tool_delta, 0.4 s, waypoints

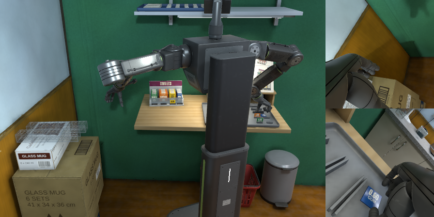R 640 780 1710, 0 100 0, 100 0 8, 27, tips 13 12 91, 13 67 92, 5 37 62, -9 34 55, -18 33 50. L -261 620 1506, 0 100 0, 72 0 -69, 81, tips 13 10 103, 18 -89 104, 3 -90 105, -11 -90 102, -24 -88 86. Base. Camera 802, 0 40 92, 100 0 0

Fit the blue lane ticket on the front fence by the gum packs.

R501501521500500500501t500500500i500500500m500500501r500500500l500500499 L500501500500500500500 B500500500
